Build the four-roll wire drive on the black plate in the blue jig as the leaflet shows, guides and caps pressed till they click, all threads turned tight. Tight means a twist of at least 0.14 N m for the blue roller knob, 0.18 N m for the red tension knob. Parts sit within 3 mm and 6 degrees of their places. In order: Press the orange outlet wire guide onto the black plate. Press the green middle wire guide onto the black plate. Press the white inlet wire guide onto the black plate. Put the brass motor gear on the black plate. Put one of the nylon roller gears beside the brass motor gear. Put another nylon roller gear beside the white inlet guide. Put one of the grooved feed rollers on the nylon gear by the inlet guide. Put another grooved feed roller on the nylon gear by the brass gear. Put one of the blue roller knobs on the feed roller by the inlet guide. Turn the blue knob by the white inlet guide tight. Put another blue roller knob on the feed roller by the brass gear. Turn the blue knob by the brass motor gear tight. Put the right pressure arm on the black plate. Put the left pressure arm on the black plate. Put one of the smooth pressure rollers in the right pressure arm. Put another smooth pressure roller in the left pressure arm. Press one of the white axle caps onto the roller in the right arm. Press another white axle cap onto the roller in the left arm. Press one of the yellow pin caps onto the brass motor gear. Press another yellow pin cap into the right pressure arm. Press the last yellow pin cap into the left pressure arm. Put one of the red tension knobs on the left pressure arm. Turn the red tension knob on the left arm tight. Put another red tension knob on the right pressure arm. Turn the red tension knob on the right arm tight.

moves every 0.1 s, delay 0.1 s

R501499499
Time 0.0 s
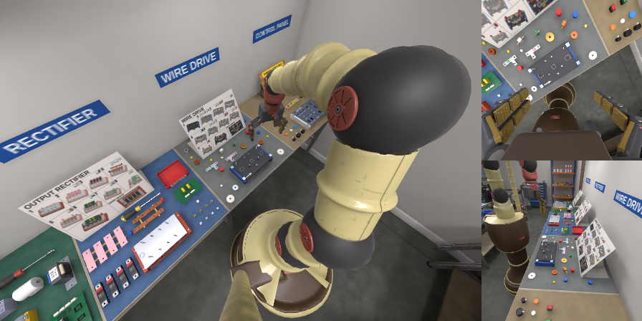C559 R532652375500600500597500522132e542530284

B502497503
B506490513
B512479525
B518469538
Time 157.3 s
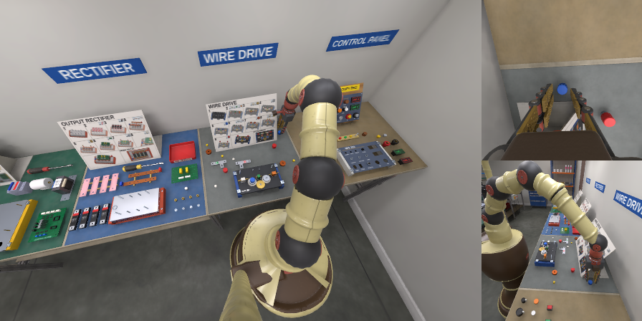C560 R570708434499600508520508402039e558576344

hold
hold
R500507498
R501514498
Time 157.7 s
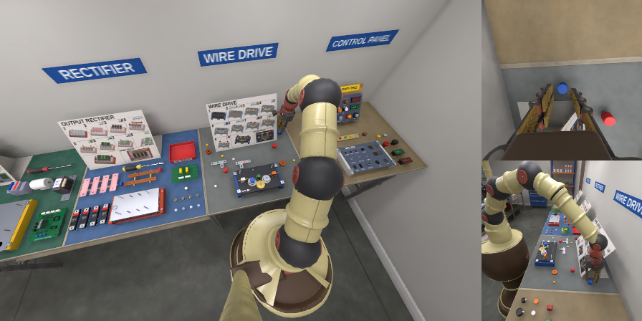C560 R570708434499600508520508402039e558575344

R501515498
R500508500
R499502499
hold
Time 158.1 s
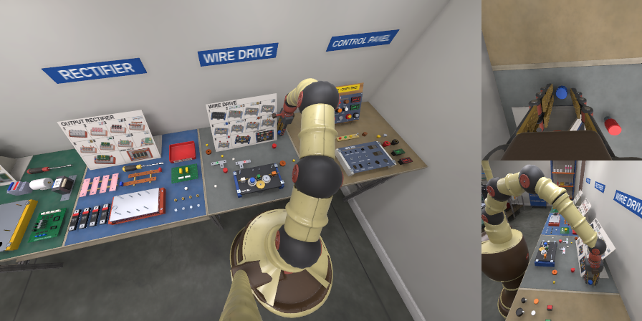C560 R570713434499600508520508402039e558579346

hold
hold
R500498499500500500476
hold
hold
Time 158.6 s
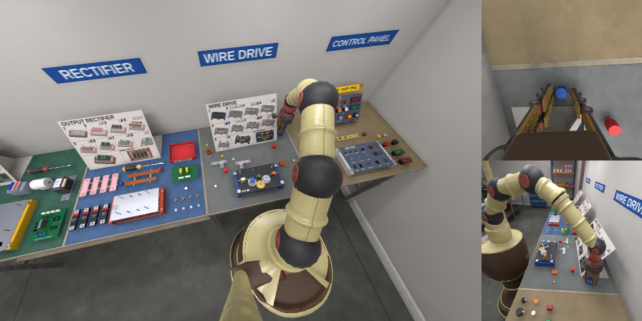C560 R570713434499600508520508402039e558579346

hold
hold
hold
hold
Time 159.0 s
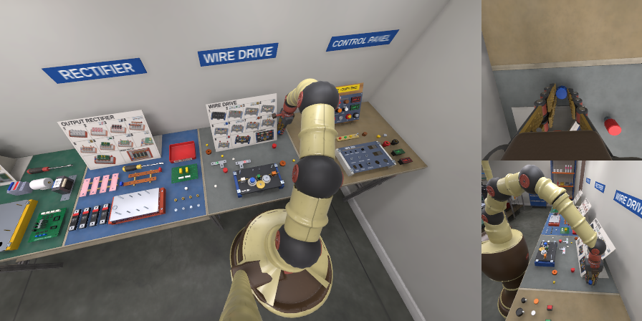C560 R570713434499600508520508402025e558579346

hold
hold
hold
R501491492
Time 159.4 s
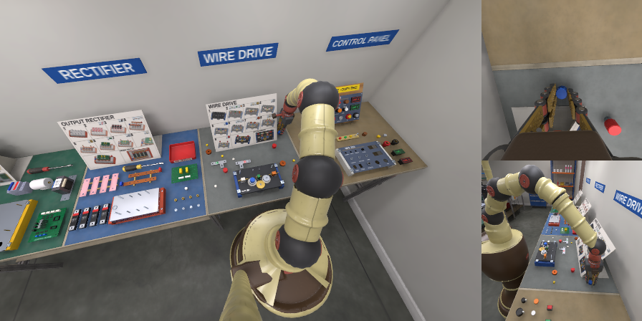C560 R570713434499600508520508402024e558579346

R503484484500498500500
R505478473500493500500
R507479464499488500500
R507481462499484500500
